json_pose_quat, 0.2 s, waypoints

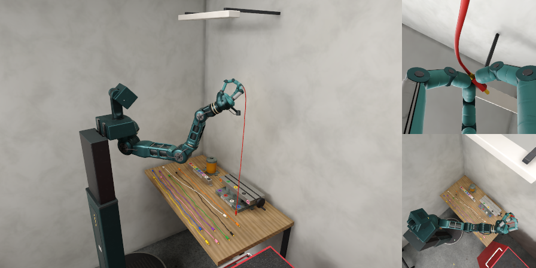R 458 -494 1722, 68 -13 72, 13 99 5, 5, tips 0 -6 133, 16 9 135, -7 4 134. Base. Camera -466 -1320 1940, 59 71 -37, 77 -63 2
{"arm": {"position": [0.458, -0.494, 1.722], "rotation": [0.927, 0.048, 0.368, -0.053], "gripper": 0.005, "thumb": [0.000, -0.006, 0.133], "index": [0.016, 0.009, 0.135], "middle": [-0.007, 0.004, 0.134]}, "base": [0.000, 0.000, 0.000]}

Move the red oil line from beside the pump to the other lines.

{"arm": {"position": [0.457, -0.488, 1.674], "rotation": [0.927, 0.046, 0.368, -0.052], "gripper": 0.000, "thumb": [0.000, 0.005, 0.120], "index": [-0.010, -0.007, 0.111], "middle": [0.012, 0.000, 0.118]}}
